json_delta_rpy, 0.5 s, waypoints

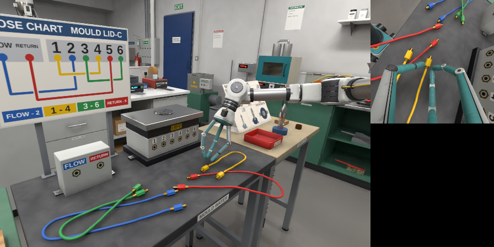R 570 -28 49, -6 52 -85, 99 12 0, 16, tips 0 -29 199, 6 3 200, -6 4 199. Base. Camera 18 479 429, 77 -55 -32, -57 -82 4

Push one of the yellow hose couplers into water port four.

{"arm": {"position": {"x": -1.2, "y": -0.2, "z": -22.6}, "rotation": {"roll": -0.2, "pitch": -0.2, "yaw": -0.1}, "thumb": {"thumb_x": 0.0, "thumb_y": 0.1, "thumb_z": 0.0}, "index": {"index_x": -0.7, "index_y": 0.1, "index_z": -0.4}, "middle": {"middle_x": 0.5, "middle_y": 0.1, "middle_z": 0.2}}}
